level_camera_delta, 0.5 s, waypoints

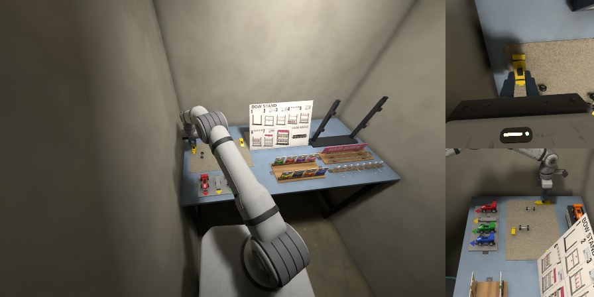R -197 717 688, 0 100 -1, 99 0 14, 19. Base. Head -3 48. Camera 1563, 0 74 67, 100 0 0

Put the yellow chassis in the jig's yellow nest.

R500517500500500500500
